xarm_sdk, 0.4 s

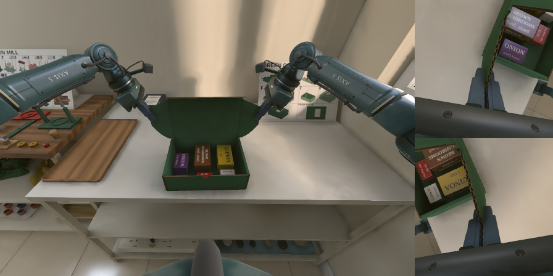R 592 -174 190, 10 39 -91, 98 -19 3, 2. L 586 188 190, 11 -40 -91, -98 -21 -3, 2. Base. Head 0 39. Camera 115 0 479, 78 0 -63, 0 -100 0
right.set_servo_cartesian([592.4, -174.5, 189.5, 178.4, -23.8, 79.9])
right.set_gripper_position(16)
left.set_servo_cartesian([585.6, 188.2, 189.6, -178.3, -24.4, -78.7])
left.set_gripper_position(16)
base.move(0.0, 0.0, 0.0)
head.move(0.0, 39.0)

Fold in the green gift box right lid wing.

right.set_servo_cartesian([564.7, -158.6, 186.7, 177.5, -25.8, 49.9])
right.set_gripper_position(0)
left.set_servo_cartesian([556.8, 171.6, 187.8, -177.4, -26.5, -48.6])
left.set_gripper_position(0)
head.move(-0.1, 39.0)
